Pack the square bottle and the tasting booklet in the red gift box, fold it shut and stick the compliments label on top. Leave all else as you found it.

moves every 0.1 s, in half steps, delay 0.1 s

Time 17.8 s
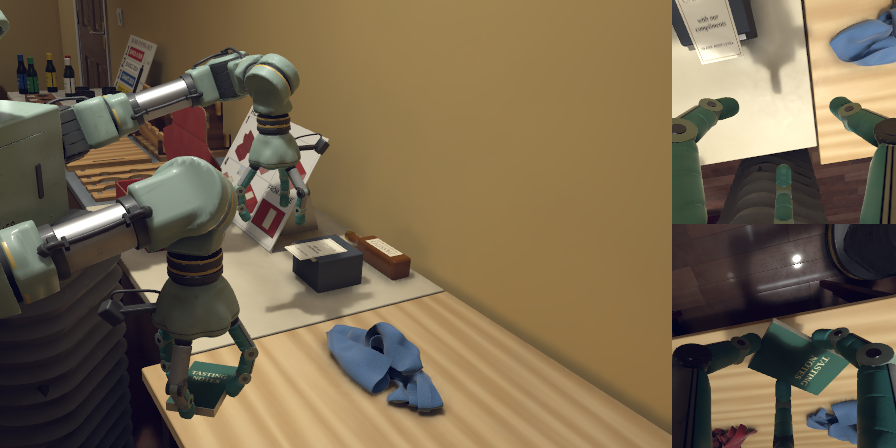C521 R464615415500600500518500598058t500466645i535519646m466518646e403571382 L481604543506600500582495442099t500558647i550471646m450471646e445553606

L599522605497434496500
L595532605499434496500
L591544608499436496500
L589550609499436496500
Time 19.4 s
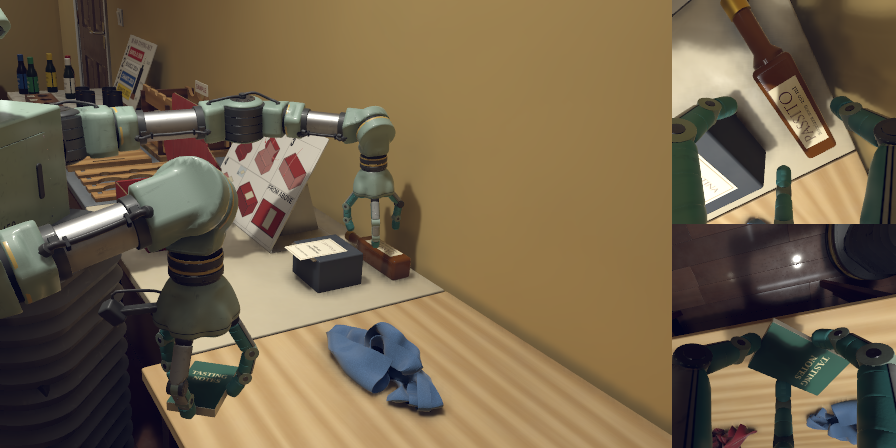C521 R464615415500600499518501598059t500466645i535519646m466518646e403571382 L528635598508600506586490551101t500558647i550471646m450471646e452575600

hold
hold
Ri481495495 L498516498
L498536498
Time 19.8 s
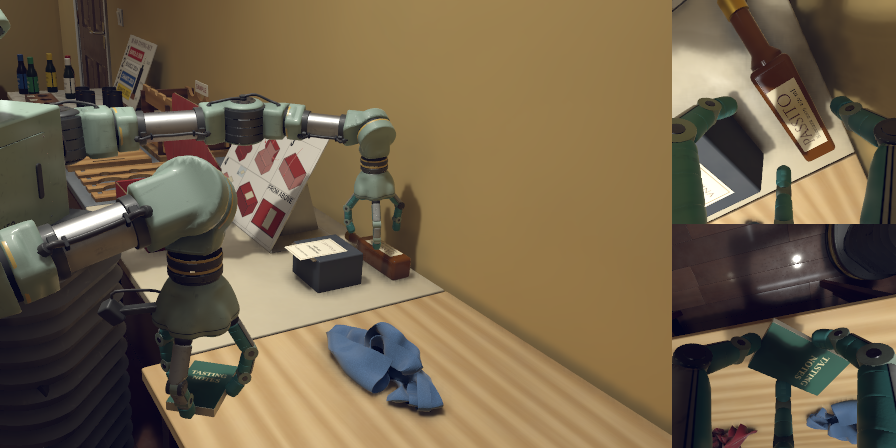C521 R464615415500600499518500598059t500466645i535519646m466518646e403571382 L528636598508599506585490551101t500558647i550471646m450471646e452575600

L500552498
L500556500
L500556500
L500552502
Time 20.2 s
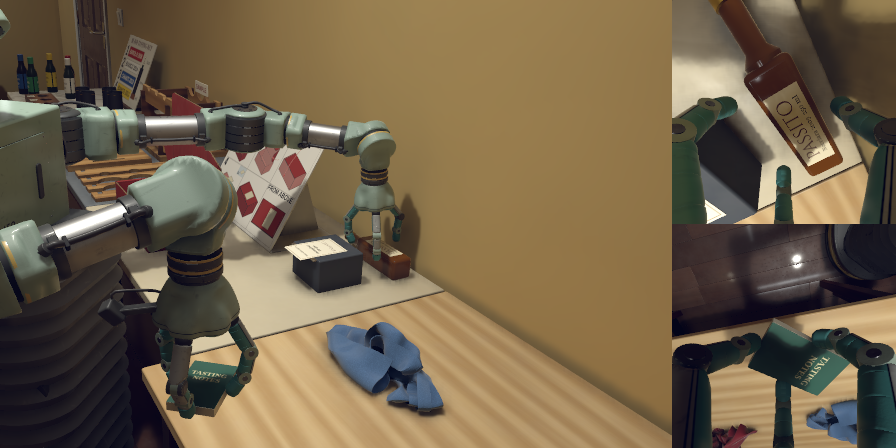C521 R464615415500600499518500598059t500466645i535519646m466518646e403571382 L529644598508600506585490551101t500558647i550471646m450471646e453580598

L498538502
hold
hold
L496500499500500498500
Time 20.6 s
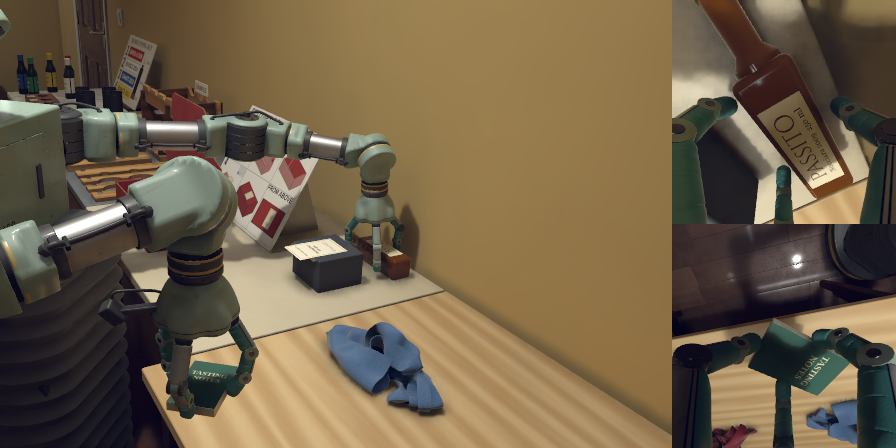C521 R464615415500600499518500598059t500466645i535519646m466518646e403571382 L529649598508600506585490551101t500558647i550471646m450471646e453583597

hold
hold
hold
Lt500495500i496503500m504503500
Lt500487500i489506500m511506500
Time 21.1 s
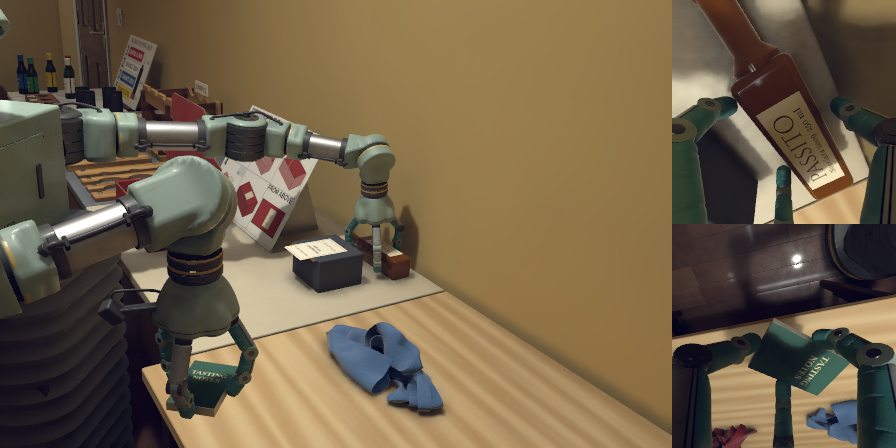C521 R464615415500600499518500598059t500466645i535519646m466518646e403571382 L529649598509599506585490551101t500558647i550471646m450471646e453583597

Li489506500m511506500
Li490506500m510506500
Lt500494500i490506500m510506500
Ri480496494 Lt500500499i490506500m510506500
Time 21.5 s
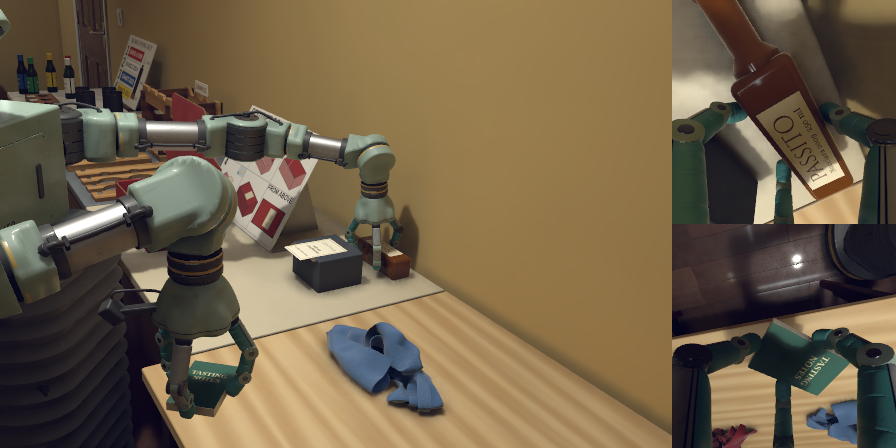C521 R464615415500600499518500598059t500466645i535519646m466518646e403571382 L529649598509599506585490551074t500546647i538478647m462478647e453583597

Lt500501500i490506500m510506500
Rt500504499i480496495 Lt500491499i492505498m508505498
Lt500477495i479513491m521513491
Ri481495495 Lt500465488i467520480m533520480
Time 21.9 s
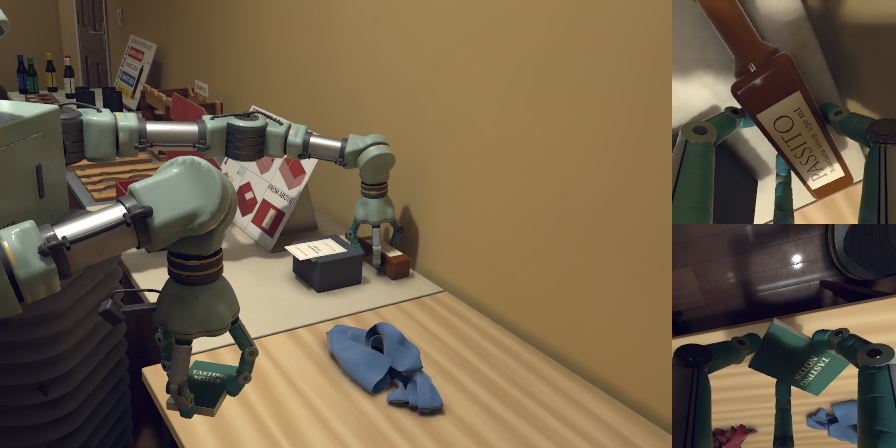C521 R464615415500600499518500598059t500466645i534520646m466518646e403571382 L529649598509599506585490551058t500545647i528483646m472483646e453584597

Lt500464486i468521479m532521479
Rm519497496 Lt500459484i473522480m527522480
Ri480495495 L494490499i483521486m517521486
Rm520496495 L494466499i486521488m514521488
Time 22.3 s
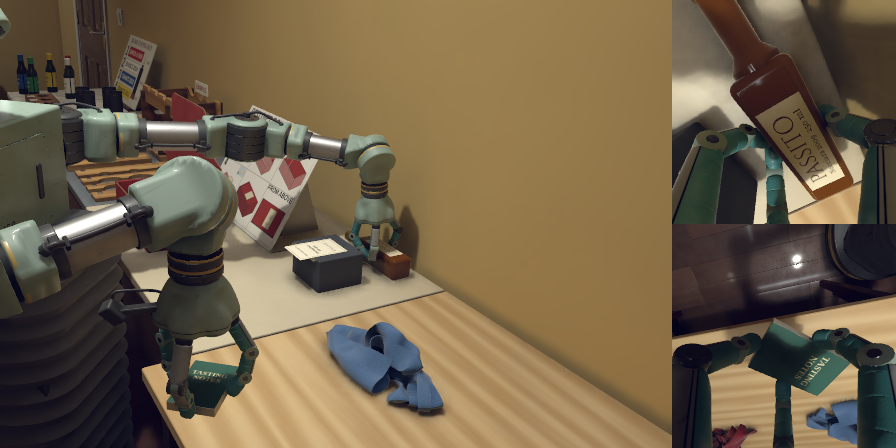C521 R464615415500600499518501598059t500466645i534520646m466519646e403571382 L529650598509599506585490551036t500543646i506484638m494484638e453584597

Ri480495494m521495494 L494438499
L493412495
Ri480495495m520496495 L487396486500502500500t500462485i488521487m513521487
Ri481495495m519496495 L472396463500508500500t500463486i489520488m511520488
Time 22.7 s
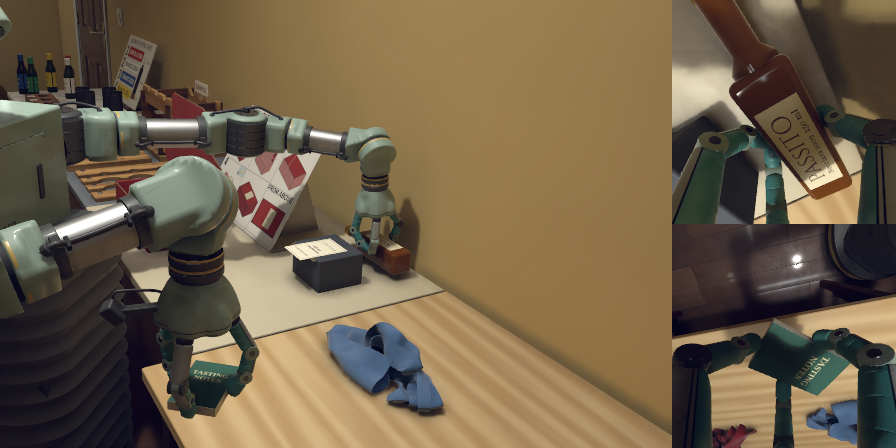C521 R464615415500600499518501598059t500466645i534520646m466519646e403571382 L529642598509599505585490551036t500542646i506483640m494483640e452578599

L458398435500516500500t500464487i490519489m510519489
Rm520496495 L443404411500522500500t500465488i491519490m509519490
Ri480495495 L432408395500524500500t500466488i491519491m509519491
L427412388500526500500i492519491
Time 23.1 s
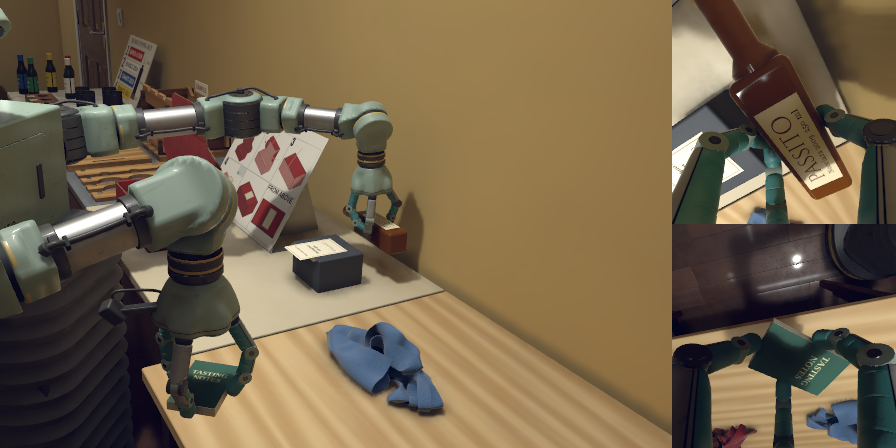C521 R464615415500600499518501598059t500466645i534520646m466519646e403571382 L524628589509599505589490544036t500542646i506483640m494483640e449569605

Ri481495495 L421416383500526500500
L416428384500528500500
L407442382500528500500i492518491m508518491e496476499
Ri480495495 L399458384500528500500
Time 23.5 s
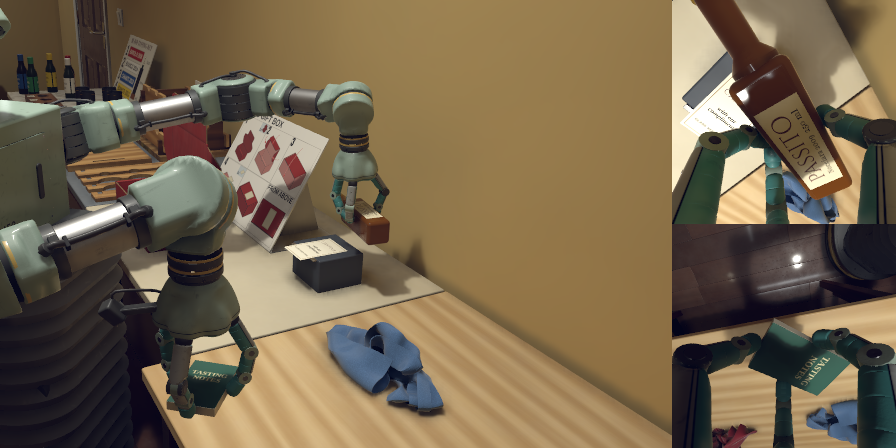C521 R464615415500600499518500598059t500466645i534520646m466519646e403571382 L513616572510599504594490532036t500542646i506483640m494483640e447563607

L393468383500528500500
L391474385500528500500
L389476384500528500500
L389476384498528500500
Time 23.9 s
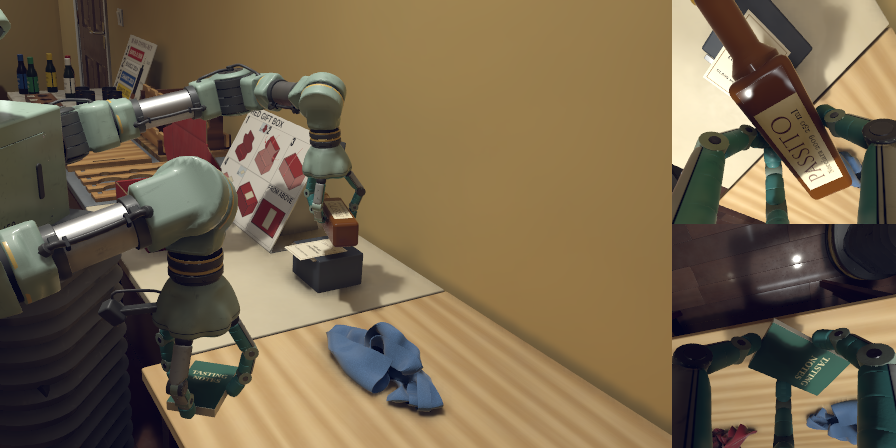C521 R464615415500600499518501598059t500466645i534520646m466519646e403571382 L498612554510599503598489518037t500542646i506483640m494483640e447561606

L389476384498528500500t500467489
L389476384498528500500
L389478384500528500500
L389478386500528500500
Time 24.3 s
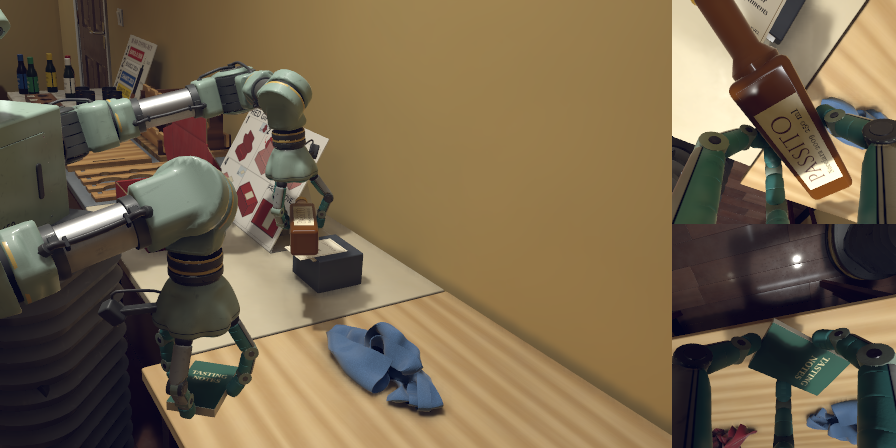C521 R464615415500600499518500598059t500466645i534520646m466519646e403571382 L482609536511599501599489503037t500542646i506483640m494483640e450559599

L389478386500526500500
L389478386500526500500
L394478391500526500500
L421482420500520500500
